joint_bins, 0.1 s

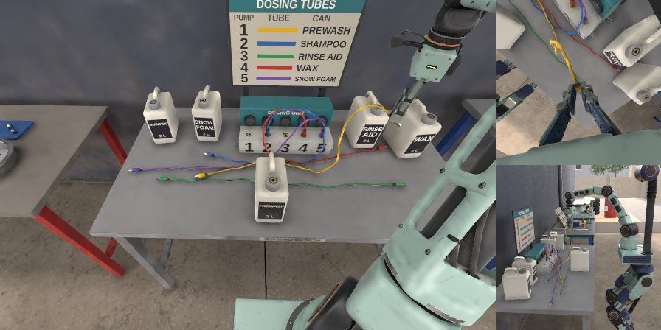R joints 46 33 30 71 -15 79 -81, 535 -256 1067, 2 1 -100, 90 -44 2, 13. Torso joints 316. Base. Camera -2 137 1449, 66 2 -75, 3 -100 0

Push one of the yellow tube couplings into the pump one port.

129 122 130 138 139 120 139 0 128 128 128 128
